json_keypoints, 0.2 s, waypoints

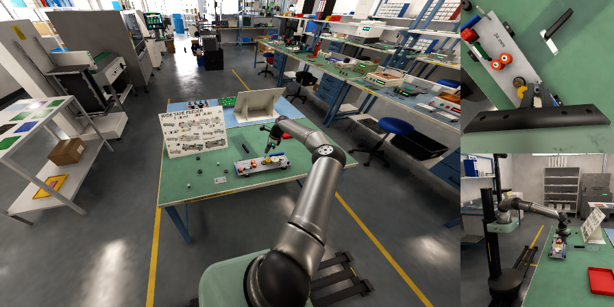R 670 -255 892, 10 18 -98, 88 -48 0, 13. Base. Camera 13 132 1566, 70 -16 -70, -22 -98 0
{"arm": {"points": [657.2, -276.9, 1008.9, 655.2, -246.8, 891.6, 684.1, -262.6, 891.7]}, "base": [0.0, 0.0, 0.000]}

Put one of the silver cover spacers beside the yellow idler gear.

{"arm": {"points": [657.6, -274.9, 1006.0, 661.0, -249.0, 888.5, 678.6, -258.5, 888.6]}, "base": [0.1, -0.2, 0.000]}
